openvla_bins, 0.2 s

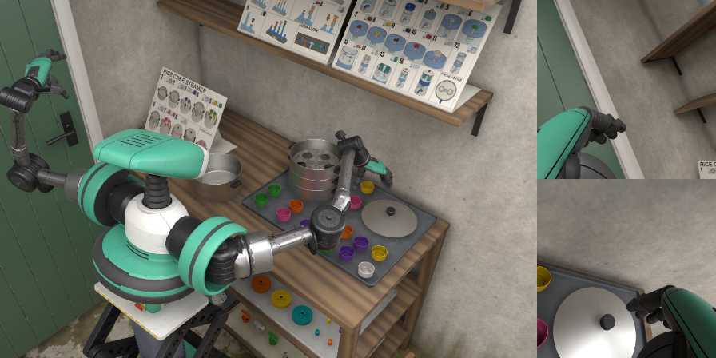R 347 18 1675, 0 78 62, 94 -21 26, 96, tips 15 -11 123, 21 105 124, 4 105 125, -13 106 122, -28 102 104. L -608 -306 1447, 20 1 98, 11 99 -3, 96, tips 15 12 123, 21 -106 124, 4 -106 125, -13 -107 122, -28 -104 102. Base. Camera 2052, 0 -78 -63

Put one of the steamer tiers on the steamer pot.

128 128 129 128 128 128 255 128 128 128 128 128 128 128 128 128 128 128 128 128 128 128 128 128 128 128 128 128 255 128 128 128 128 128 128 128 128 128 128 128 128 128 128 128 132 148 132
